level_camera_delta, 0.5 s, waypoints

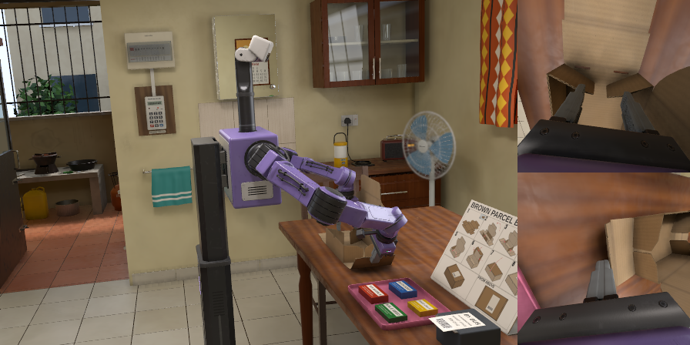R 373 661 1784, -17 82 54, -18 -57 81, 0. L 333 641 2133, 2 100 1, 100 -2 10, 61. Base. Camera 1476, -1 18 98, 100 6 0

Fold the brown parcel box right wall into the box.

R503528522535511503500 L501515503499500502501 B500500500
